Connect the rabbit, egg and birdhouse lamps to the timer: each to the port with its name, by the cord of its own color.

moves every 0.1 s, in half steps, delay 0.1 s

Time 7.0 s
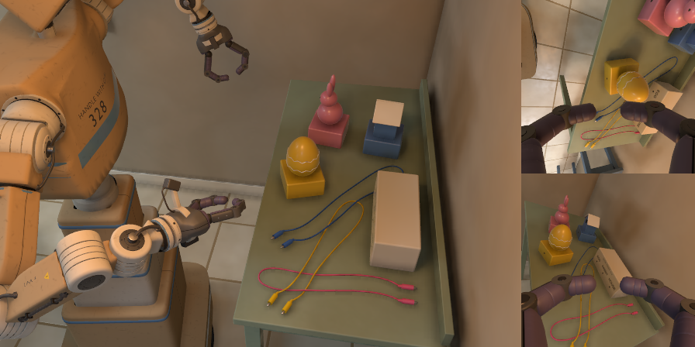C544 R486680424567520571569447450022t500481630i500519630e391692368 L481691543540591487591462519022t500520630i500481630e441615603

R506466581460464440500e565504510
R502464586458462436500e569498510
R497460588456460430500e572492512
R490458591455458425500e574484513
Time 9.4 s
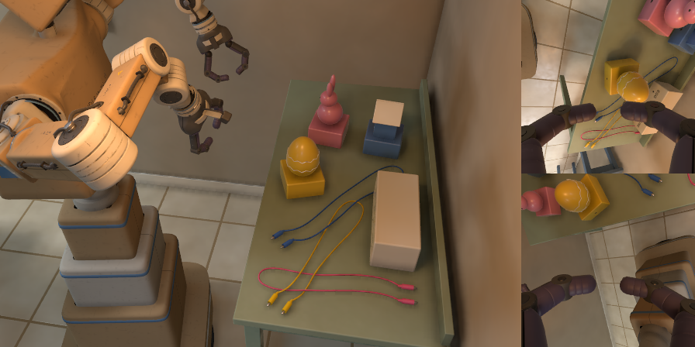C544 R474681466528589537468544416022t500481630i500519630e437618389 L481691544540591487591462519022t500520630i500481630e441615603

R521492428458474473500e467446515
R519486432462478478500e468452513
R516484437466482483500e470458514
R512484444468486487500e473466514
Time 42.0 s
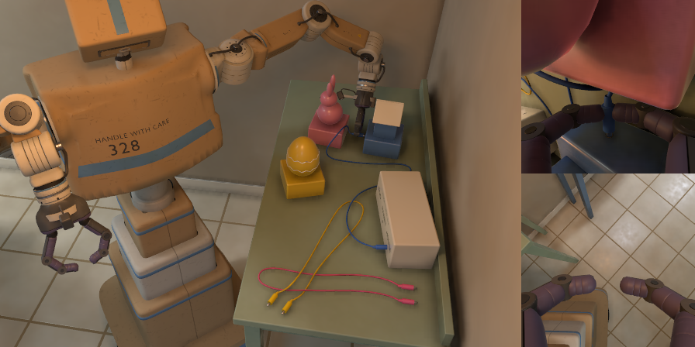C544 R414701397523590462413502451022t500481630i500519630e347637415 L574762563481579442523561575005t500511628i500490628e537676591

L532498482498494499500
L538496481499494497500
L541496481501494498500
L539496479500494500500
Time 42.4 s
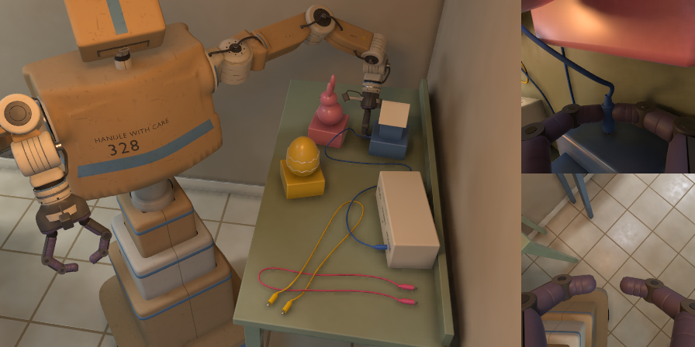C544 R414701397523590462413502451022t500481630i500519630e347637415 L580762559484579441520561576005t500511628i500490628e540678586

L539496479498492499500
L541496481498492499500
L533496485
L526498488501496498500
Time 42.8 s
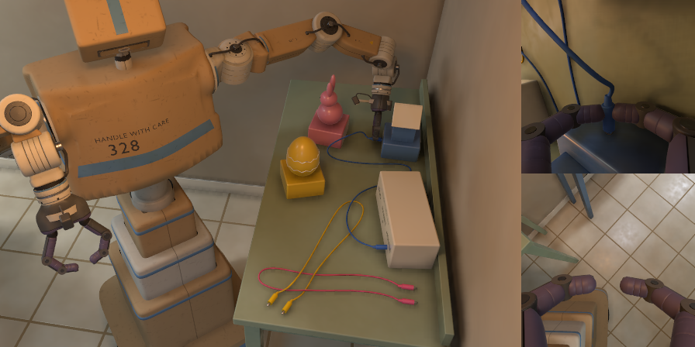C544 R414701397523590462413502451022t500481630i500519630e347637415 L589762556487579440516562577005t500511628i500490628e545681580

L521496489
L516496493
L509498496
hold
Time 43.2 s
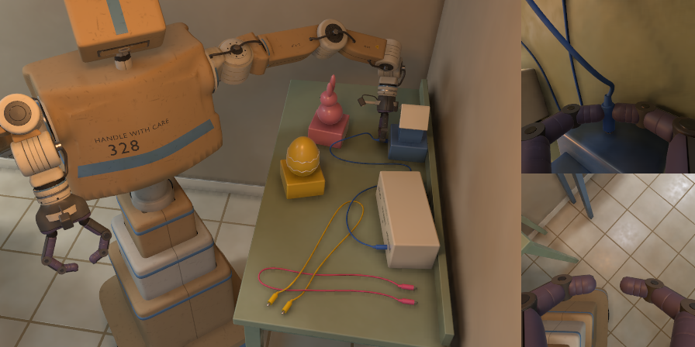C544 R414701397523590462413502451022t500481630i500519630e347637415 L592762554488579440514561578005t500511628i500490628e547683576

Lt500483487i500526480
hold
hold
L507500497
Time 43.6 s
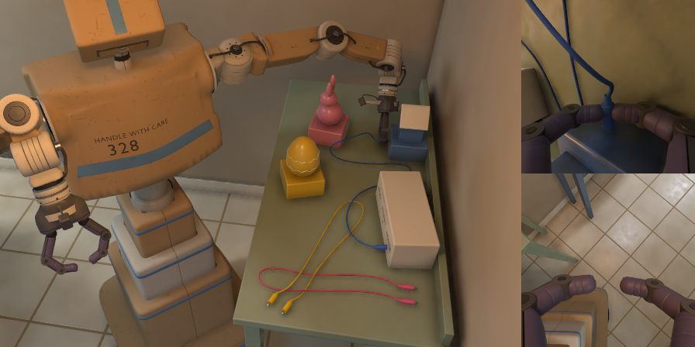C544 R414701397523590462413502451022t500481630i500519630e347637415 L592761554488579440515561578005t500511627i500489628e547683576

hold
L508498498
L509498501
hold
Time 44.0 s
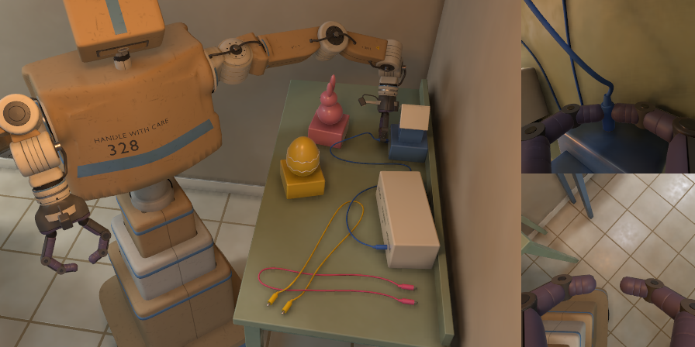C544 R414701397523590462413502451022t500481630i500519630e347637415 L593761554489579440515561578005t500511627i500489628e548684574

L504500498
hold
hold
hold
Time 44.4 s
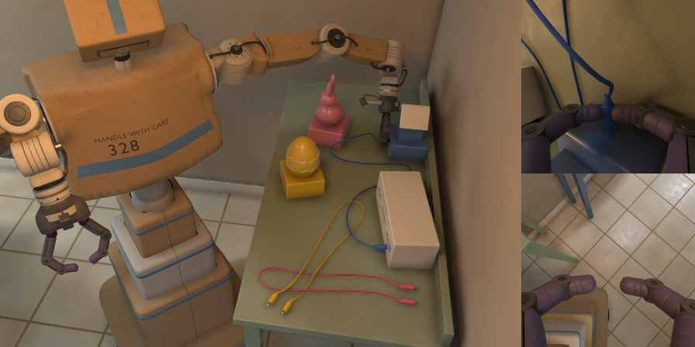C544 R414701397523590462413502451022t500481630i500519630e347637415 L593761554488579440515561578005t500511627i500489628e548684574

L501498498
L498498499
L497498501
L494498501
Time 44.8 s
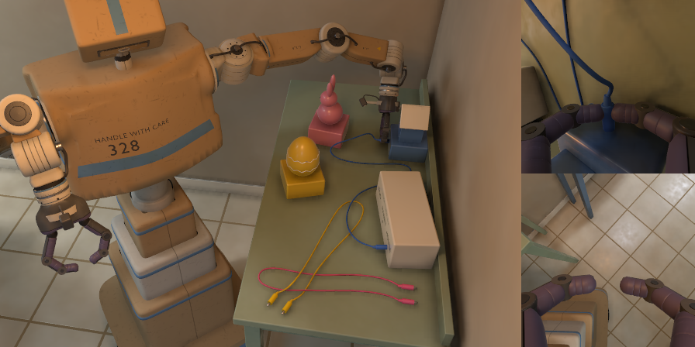C544 R414701397523590462413502451022t500481630i500519630e347637415 L593762554488579440515561578005t500511627i500489628e547684575

L492498502e489488521
L492498502e489486521
L492496502e497492512
Le498498503
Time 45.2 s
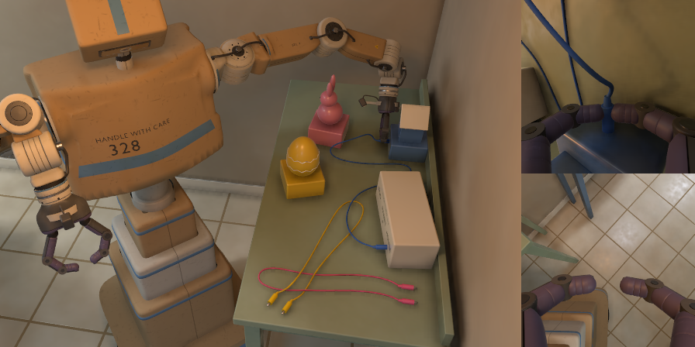C544 R415701397523590462413502451022t500481630i500519630e347637415 L592762554488579440515561578005t500511627i500489628e545681578

hold
hold
hold
Lt500487492i500521486
Lt500496497i500508496
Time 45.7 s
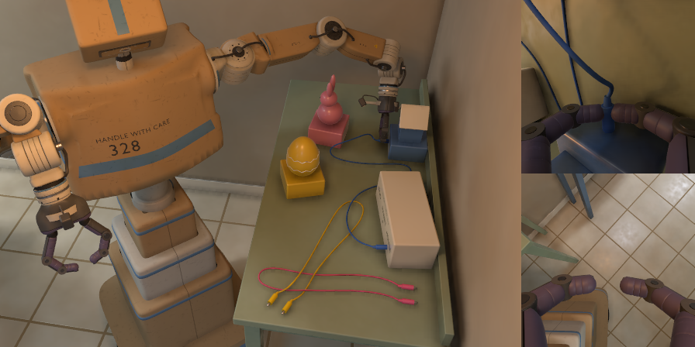C544 R414701397523590462413502451022t500481630i500519630e346637415 L592762554488579440515561578005t500511627i500489628e545681579

Lt500501500i500500501
Lt500503499i500498500
Lt500504500i500496500
Lt500507501i500493500
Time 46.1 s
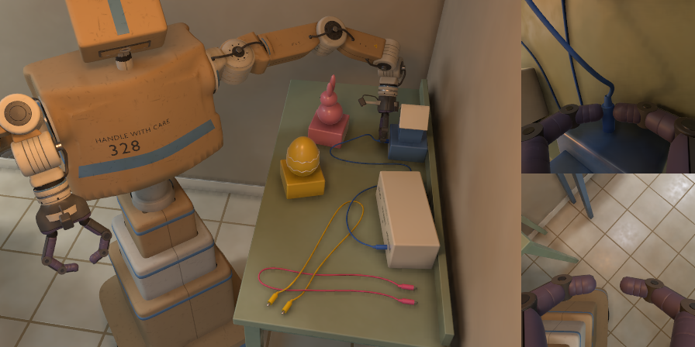C544 R414701397523590462413502451022t500481630i500519630e346637415 L592762555488579440515561578010t500514628i500487629e545681579

Lt500506502i500493501
Lt500503502i500496502
L497496501
L497488508
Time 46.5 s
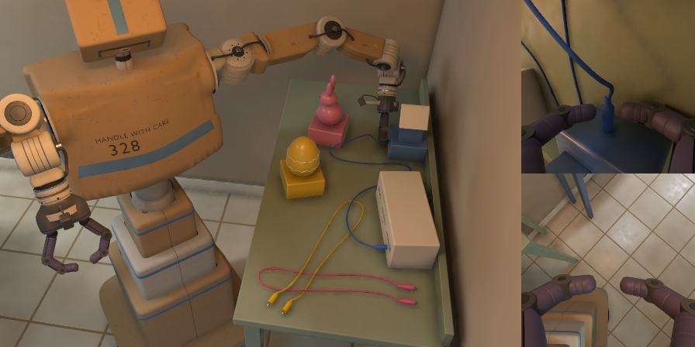C544 R414701397523590462413502451022t500481630i500519630e347637415 L592762555488579440515561578022t500520630i500481630e545681579

L499478513
L494466510498502496500
L486456500497504493500
L475452475496508488500
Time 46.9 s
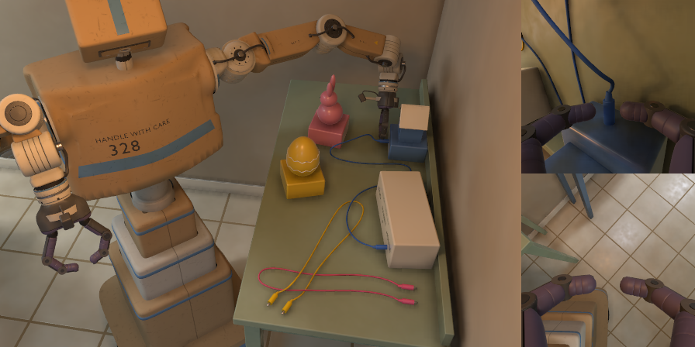C544 R414701397523590462413502451022t500481630i500519630e347637415 L592757556489579439517562577022t500519630i500481631e543677582

L464454452496512481500
L457456437493514477500e441476567
L451460420493516474500e444484559
L447462400493520470500e455498542
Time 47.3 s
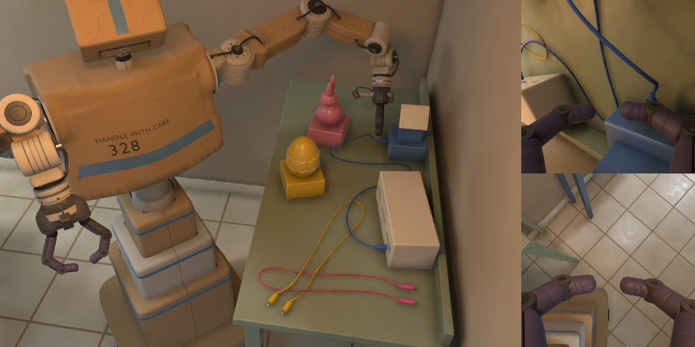C544 R414701397523590462413502451022t500481630i500519630e347637415 L585748545495578438532560573022t500519630i500481631e532671596

L446468391496522469500
L445474388498522470500
L446482386496522472500
L447486384498524473500
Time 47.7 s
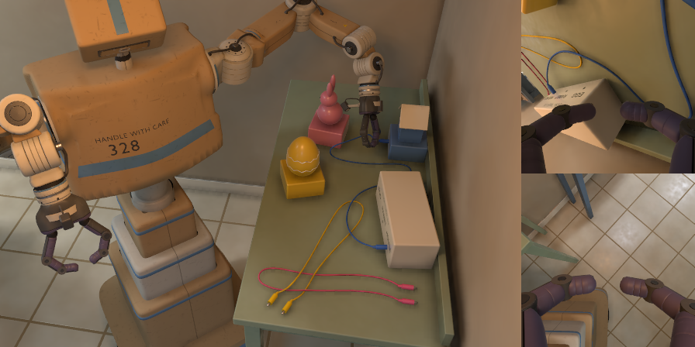C544 R414701397523590462413502451022t500481630i500519630e347637415 L574742522503577436556551565022t500519630i500481631e528673599

L449492385500524474500
L451496389503524476500
L451500387505526477500
L451504387508528476500
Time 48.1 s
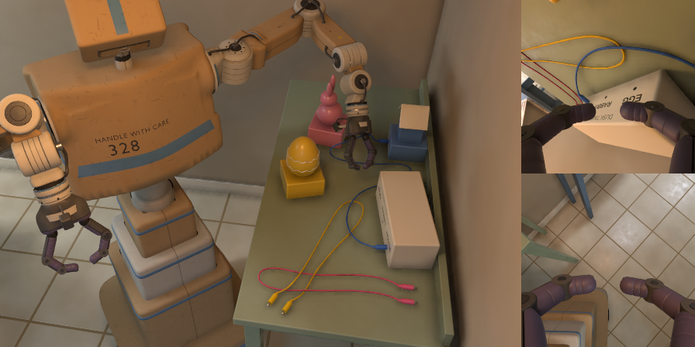C544 R414701397523590462413502451022t500481630i500519630e347637415 L564741497506577437576538553022t500519630i500481631e539675588

L451506389509530478500
L447506389512530477500
L443508391514532478500
L440508392517534477500e539518352
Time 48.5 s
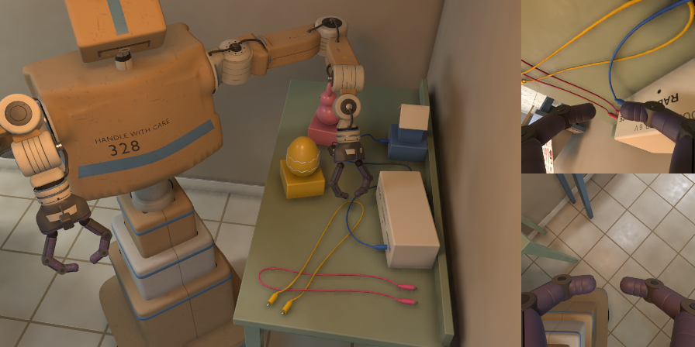C544 R414701397523590462413502451022t500481630i500519630e347637415 L553743472506581442591520537022t500519630i500481631e552681563

L437506397519536477500e521502338
L433502404520538475500e504486340
L427500409524540477500
L422498413525542478500e462466335
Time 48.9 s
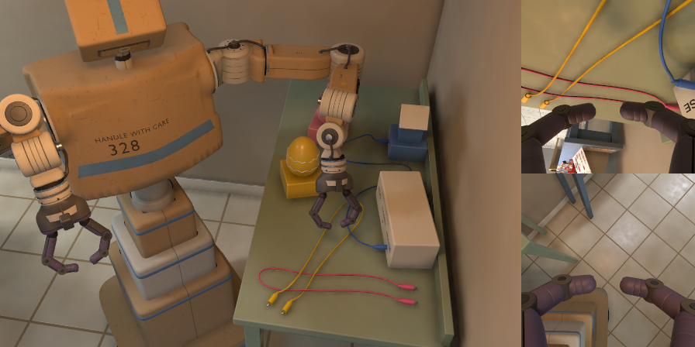C544 R414702397523590462413502451022t500481630i500519630e347637415 L540746450505588453599500511022t500519630i500481631e553680529

Re501500498 L416498419527544479500e441446342
L412496421530548479500e415430345
L413498431533548481500e392434359
L413502436532548482500e370444372
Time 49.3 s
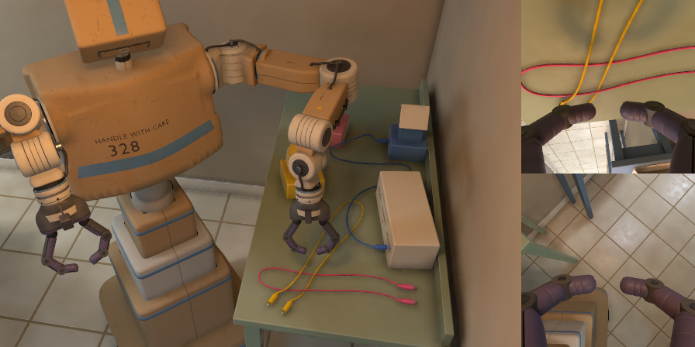C544 R414701396523590462413502451022t500481630i500519630e347637415 L523746433506596472596486475022t500519630i500481631e536666496

L416512442532546487500
L428520453528540489500
L450528471518526495500
L476526490507512497500
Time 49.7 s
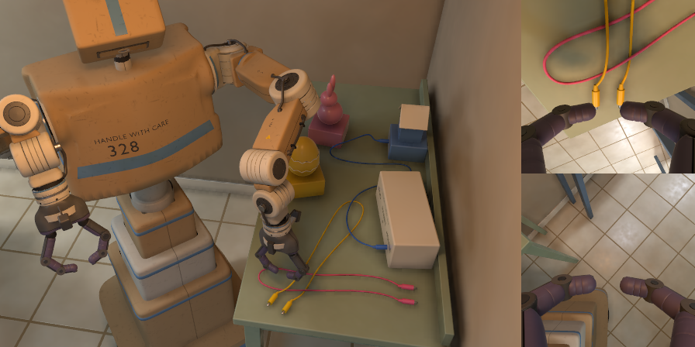C544 R414702396523590462413502451022t500481630i500519630e347637415 L506750421509599492581488443022t500519630i500481631e510666477

L493516500
hold
L501498503
hold
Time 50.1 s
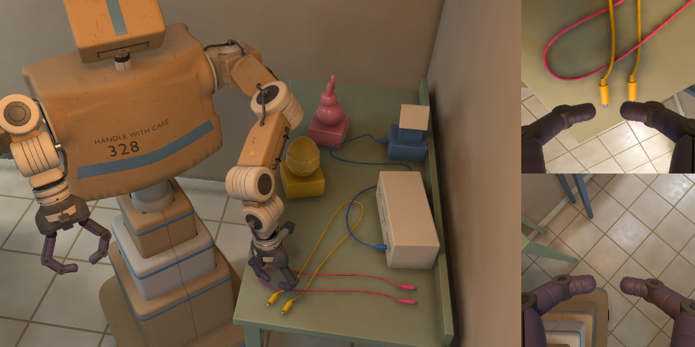C544 R414701396523590462413502451022t500481630i500519630e347637415 L505753421510599493580488441022t500519630i500481631e508667476

hold
hold
L501498506
L503498507
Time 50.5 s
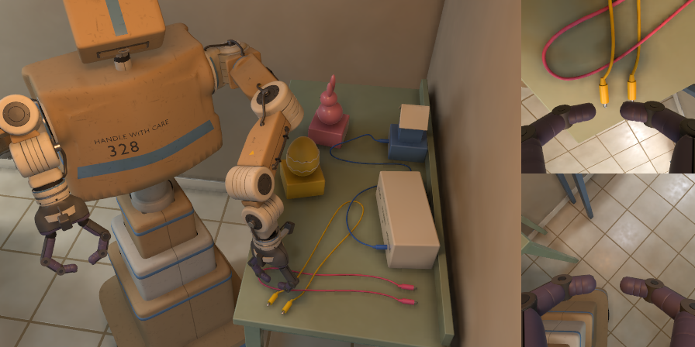C544 R414702396523590462413502451022t500481630i500519630e347637415 L505753421510599493580488441022t500519630i500481631e508667476

hold
hold
hold
L499516502
L496534502500498500500
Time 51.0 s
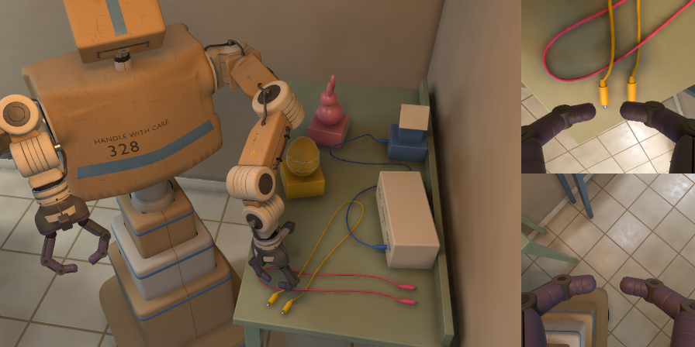C544 R414701396523590462413502451022t500481630i500519630e347637415 L505754421510599493580488441022t500519630i500481631e508668476

L496542502
L496542502500498500500
L499536502
L500526504
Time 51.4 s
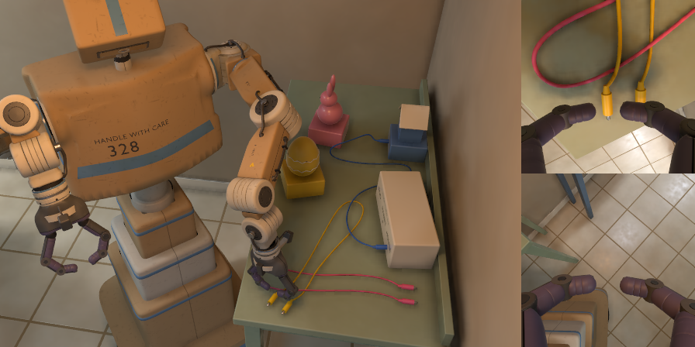C544 R414702396523590462413502451022t500481630i500519630e347637415 L504763420510599494581488442022t500519630i500481631e506675475

L500520504
L500516504
L501508503
L502506504
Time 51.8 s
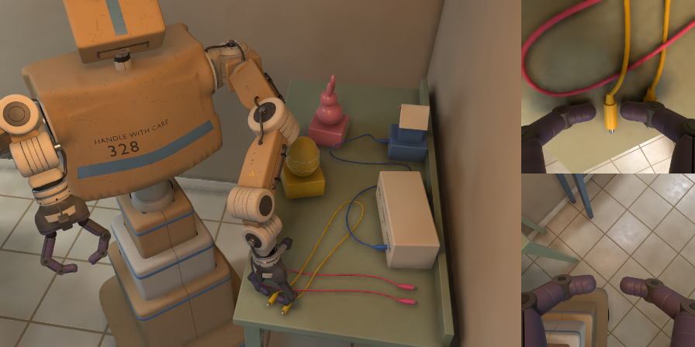C544 R414701397523590462413502451022t500481630i500519630e347637415 L504767420510599493581488442021t500519630i500481630e506677474

hold
Lt500501501
hold
Li500499502
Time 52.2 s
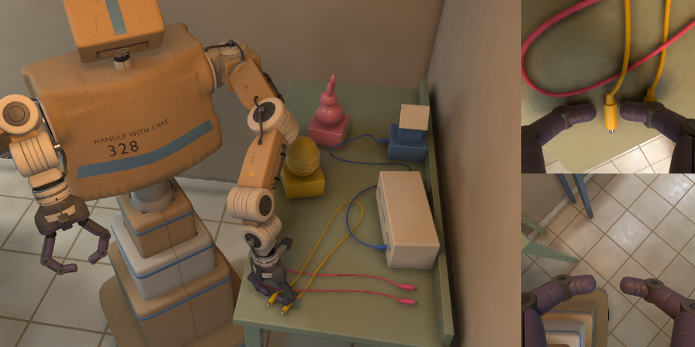C544 R414701396523590462413502451022t500481630i500519630e347637415 L504767420510599493581488442021t500519630i500481630e506677474

Lt500501501
Lt500498501i500501502
Lt500494500i500504501
hold
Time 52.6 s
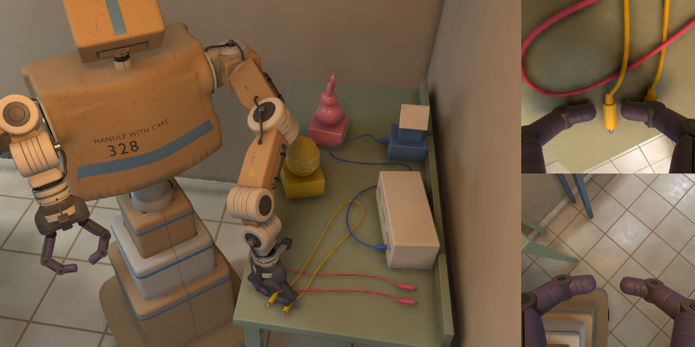C544 R414702396523590462413502451022t500481630i500519630e347637415 L504767420510599493581487442021t500519630i500482630e506677474

L501506506t500496500i500504500
Lt500498501i500504501
Lt500498501i500504501
Lt500502501i500504501
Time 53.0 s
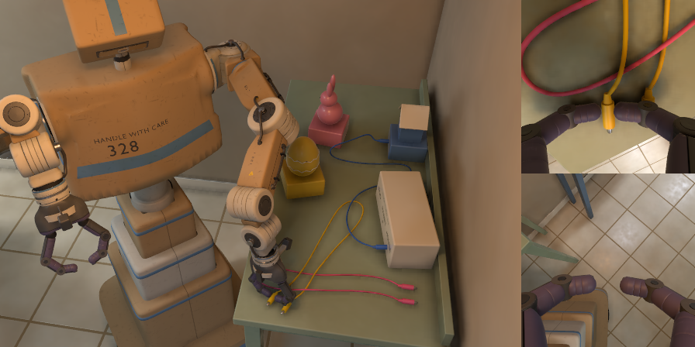C544 R414702396523590462413502451022t500481630i500519630e347637415 L504767420511599493581487442009t500513629i500487630e506677474

Lt500497498i500507497
Lt500488492i500518488
Lt500481486i500526478
Lt500481487i500527478
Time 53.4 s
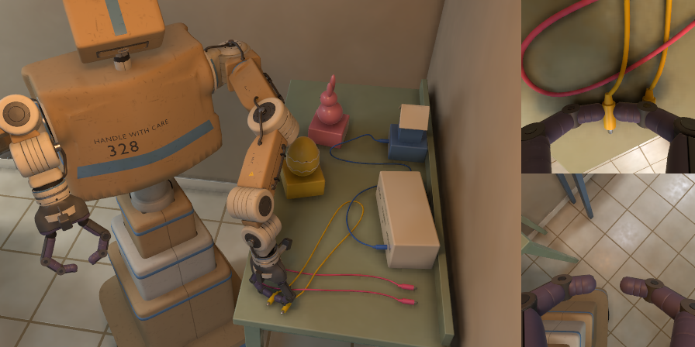C544 R414702396523590462413502451022t500481630i500519630e347637415 L504768420510599493581488442005t500512628i500490629e506677474

Lt500481487i500528478
hold
hold
Li500529477
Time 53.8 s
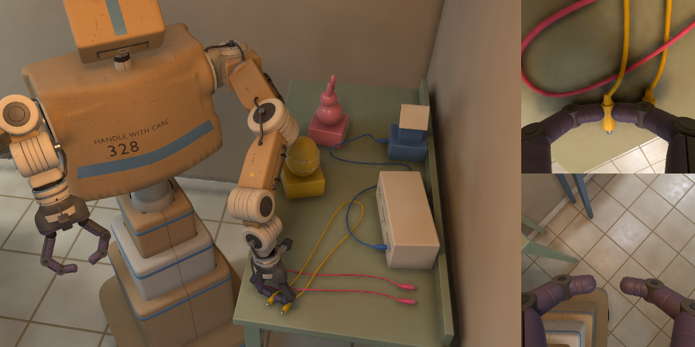C544 R414701396523590462413502451022t500481630i500519630e347637415 L504768420510599493581488442004t500511628i500489629e506677474

hold
L501498506
L501490506
L501480506
L502472508497498501500
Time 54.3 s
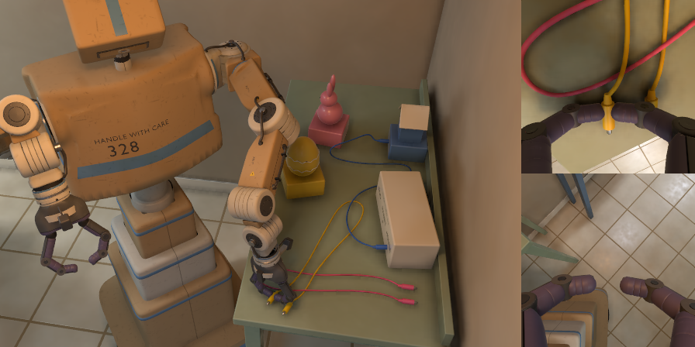C544 R414702396523590462413502451022t500481630i500519630e347637415 L504766420510599494581488442004t500511628i500490629e506676475

L510472518493490500500
L529472537483476501500
L548474556475464503500
Re506502499 L561484569467454508500e622494588
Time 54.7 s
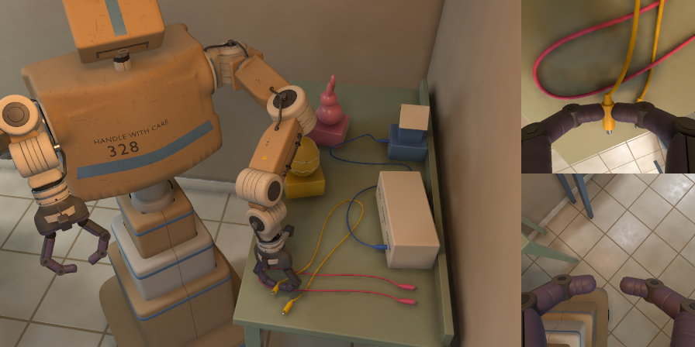C544 R414701396523590462413502451022t500481630i500519630e347637415 L510760427511598483589483458004t500511628i500490629e523672484

L565494574465450511500
L566500572467448515500
L570502570469446516500
L575500566472446518500
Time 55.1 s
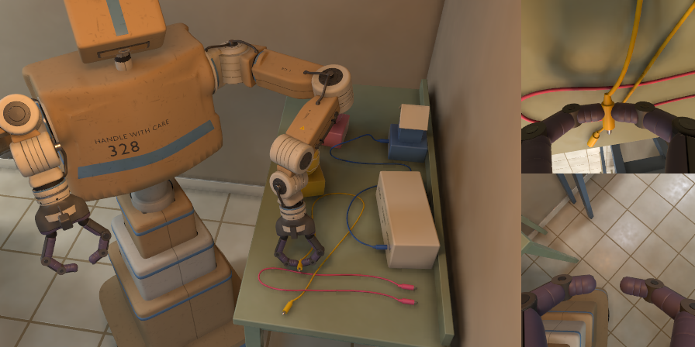C544 R414701396523590462413502451022t500481630i500519630e346637415 L525760441513592463599486500004t500511628i500490629e545675507

L578494561476446520500
L581488555482444522500
L580484550487444525500e523498588
L575480554492444528500
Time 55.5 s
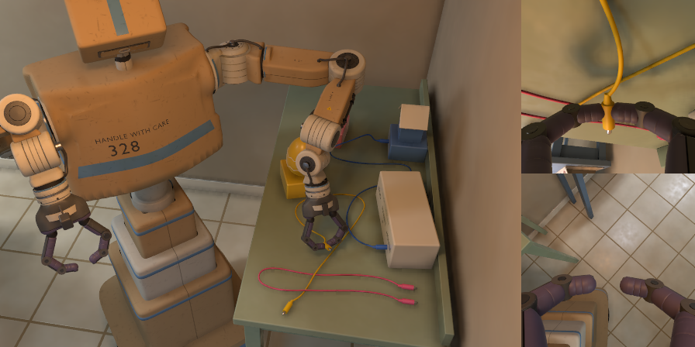C544 R414701397523590462413502451022t500481630i500519630e347637415 L543758453515588456591505542004t500511628i500490629e553677531

L568476561495446530500
L557478571495446535500
L548484582494446536500
L541488589493448538500
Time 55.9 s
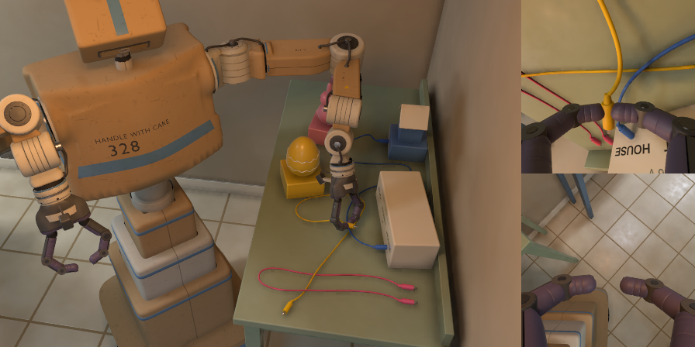C544 R414701397523590462413502451022t500481630i500519630e347637415 L556754468511590457562528574004t500511628i500490629e554677551

L536494593493450538500
L531502593494452539500
L530512587494456539500
L527524566495466530500
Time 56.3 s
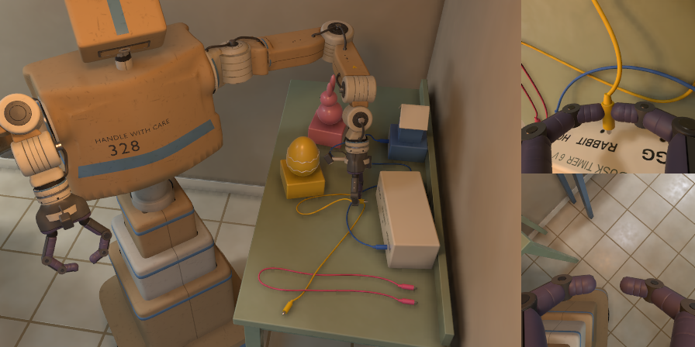C544 R414701397523590462413502451022t500481630i500519630e347637415 L563755488500589454521545587004t500511628i500490629e549680571

L521530546497476519500
L511526524501488510500
L506516506501496503500
L502506501
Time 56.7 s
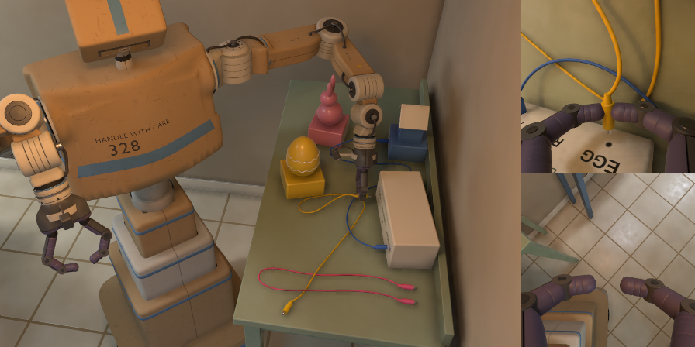C544 R414701397523590462413502451022t500481630i500519630e347637415 L567761494497588453506547588004t500511628i500490629e548681574

hold
hold
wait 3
L495496497
L493496496
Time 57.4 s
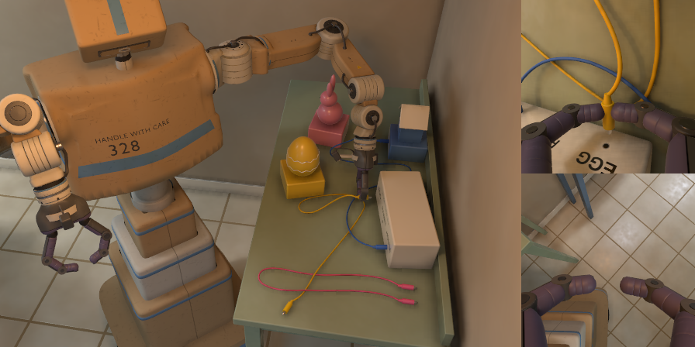C544 R414701397523590462413502451022t500481630i500519630e347637415 L567762494497588453506547588004t500511628i500490629e548681574

hold
hold
hold
hold
L506496499
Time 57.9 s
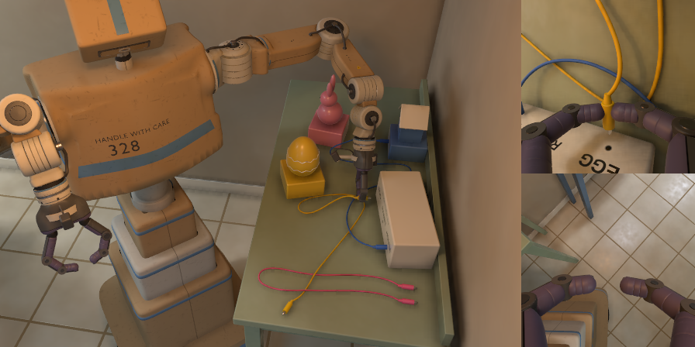C544 R414701397523590462413502451022t500481630i500519630e347637415 L566762494497588453506547588004t500511628i500490629e548681574

L514496497500498500500
L517496496
L515496498499498497500
L513496499
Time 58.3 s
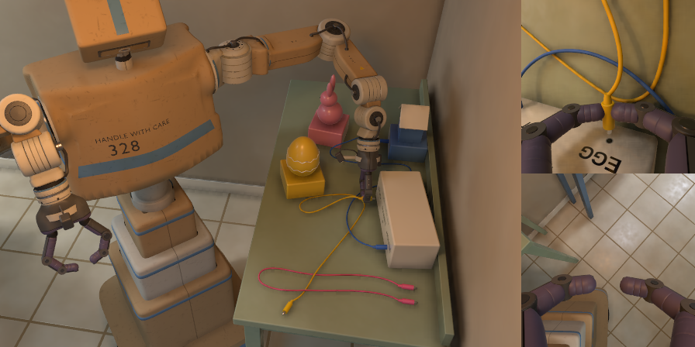C544 R414701397523590462413502451022t500481630i500519630e347637415 L570762493498588453505547588004t500511628i500490629e548681573

L510496499
L507496500
L509496501500502500500
L519496503500508500500
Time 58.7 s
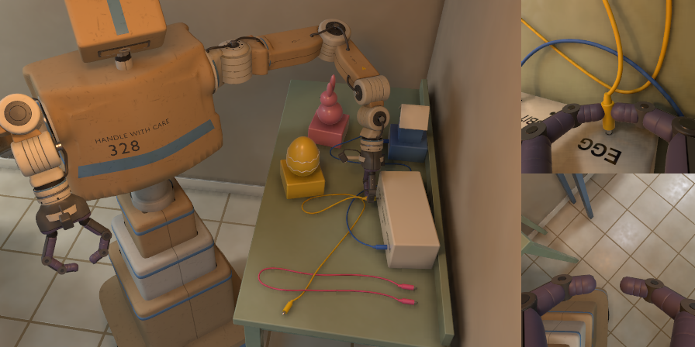C544 R414701397523590462413502451022t500481630i500519630e347637415 L572761493498588453506547588004t500511628i500490629e549681572

L532496506500514500500
L538496507498516499500
L536496506498516499500
L528496504
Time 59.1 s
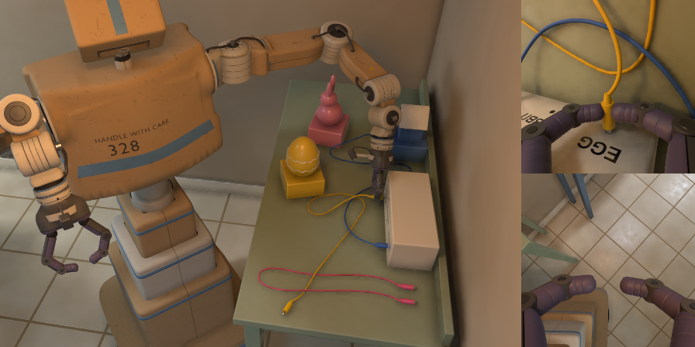C544 R414701397523590462413502451022t500481630i500519630e347637415 L579761495492588453516547587004t500511628i500489629e550681567

L517496499501502498500t500482487i500529475
L511496497
hold
hold
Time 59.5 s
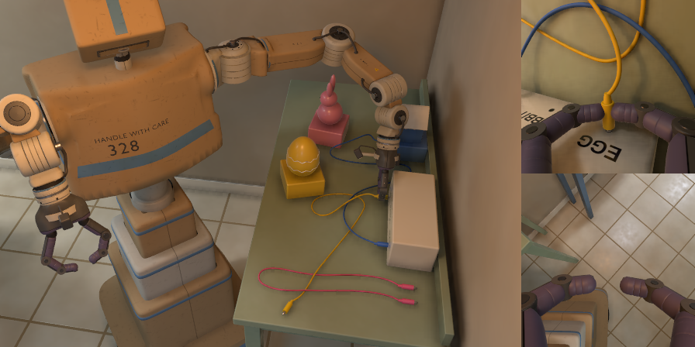C544 R414701397523590462413502451022t500481630i500519630e347637415 L580761495492588454517547587004t500511628i500490629e551681565

hold
L511496497
L515496498
L517494499
L517494499
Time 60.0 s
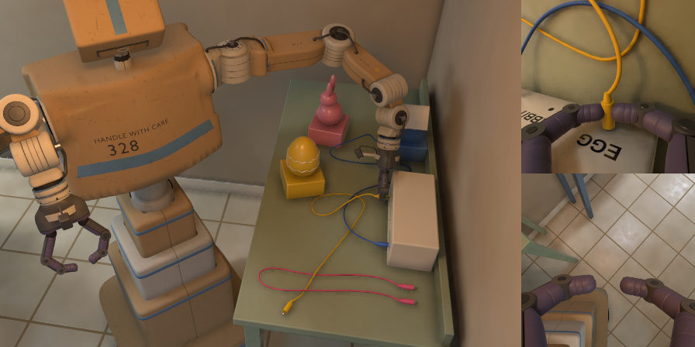C544 R414701397523590462413502451022t500481630i500519630e347637415 L581761495491589454517546587004t500511628i500490629e551681565

hold
L515496498
hold
hold
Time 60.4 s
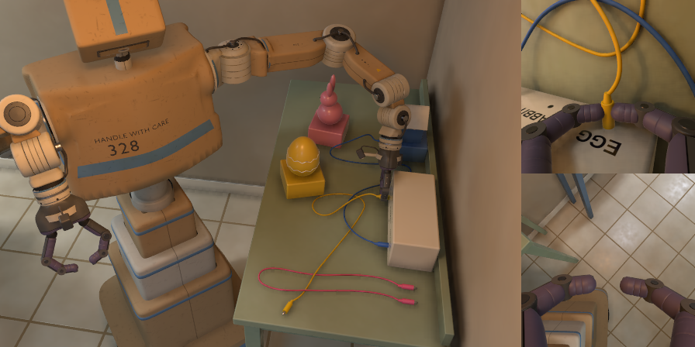C544 R414701397523590462413502451022t500481630i500519630e347637415 L582761494492588454517547587004t500511628i500490629e551681564

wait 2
L506496499
L503496499
L499496502
L496496502
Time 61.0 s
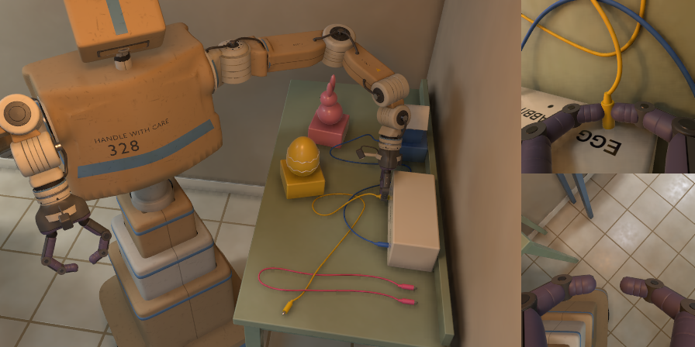C544 R414701397523590462413502451022t500481630i500519630e347637415 L582761494492588454517547587004t500511628i500490629e551681565

L493496503
L492496502
hold
hold
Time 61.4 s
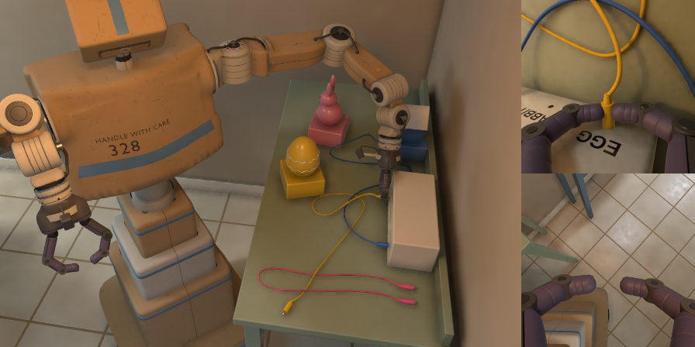C544 R415701397523590462413502451022t500481630i500519630e347637415 L581761494492588454517547587004t500511628i500490629e551681566

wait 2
Lt500490494i500517490
Lt500501500i500501500
Lt500502500i500498500
Lt500504500i500496500
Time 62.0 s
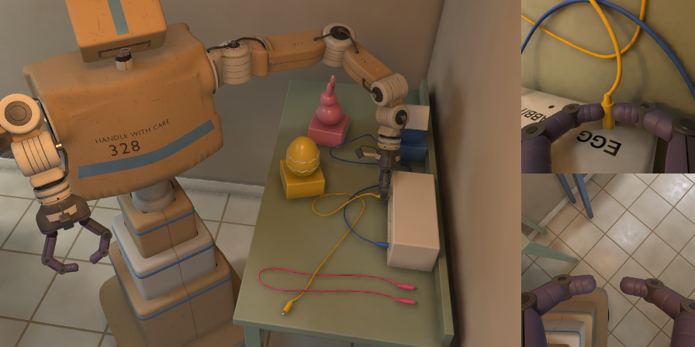C544 R414701397523590462413502451022t500481630i500519630e346637415 L581761494492588454517547587007t500512629i500489630e551681566

Lt500507500i500493500
Lt500507501i500492500
Lt500504501i500495500
hold
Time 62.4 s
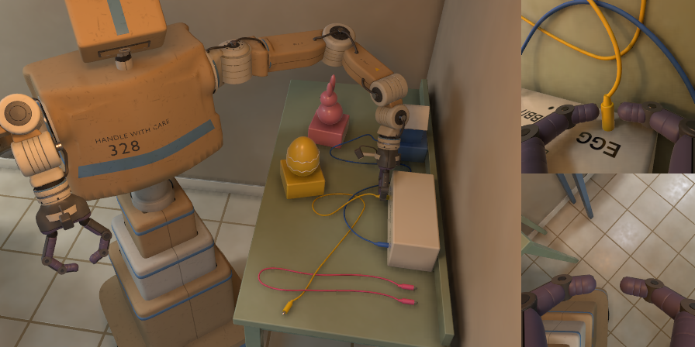C544 R414701397523590462413502451022t500481630i500519630e347637415 L581761494492588454517547587021t500519629i500481630e551681566

hold
hold
L498492503
L499482509
R497498501501502498500 L494470513499504497500
